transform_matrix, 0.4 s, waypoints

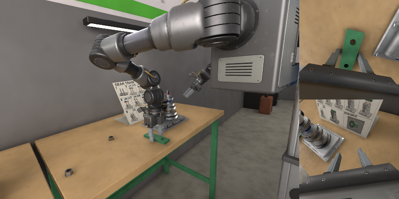R 569 -226 133, 43 56 -71, 80 -60 0, 51. L 395 209 13, 0 0 -100, 19 -98 0, 57. Base. Camera -150 630 358, 79 -57 -22, -60 -80 -6
right matrix: 0.421 0.800 0.428 0.569 0.566 -0.600 0.565 -0.226 0.709 0.005 -0.705 0.133; gripper: 0.051
left matrix: 0.982 0.189 -0.002 0.395 0.189 -0.982 -0.003 0.209 -0.002 0.002 -1.000 0.013; gripper: 0.057
base: 0.000 0.000 0.000

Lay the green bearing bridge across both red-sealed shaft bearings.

right matrix: 0.421 0.800 0.428 0.569 0.567 -0.600 0.565 -0.225 0.709 0.005 -0.706 0.133
left matrix: 0.982 0.189 -0.001 0.395 0.189 -0.982 -0.003 0.209 -0.002 0.003 -1.000 0.013; gripper: 0.014
